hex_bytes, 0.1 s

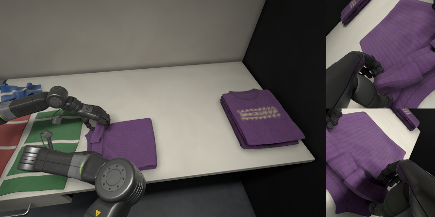R -283 677 293, 4 100 2, 93 -5 36, 52, tips 15 13 124, 21 81 125, 4 80 125, -12 81 122, -28 83 109. L -307 679 489, 4 100 0, -100 4 -6, 53, tips 15 -13 125, 21 -80 126, 4 -80 125, -13 -81 121, -27 -82 109. Base. Camera 1525, 0 75 67, 100 0 0

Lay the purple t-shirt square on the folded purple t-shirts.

8007F37FC85A7E48087438008008008008008008008008008008008008008008008048037FA7B47F87FC740800800800800800800800800800800800800800800800800800800
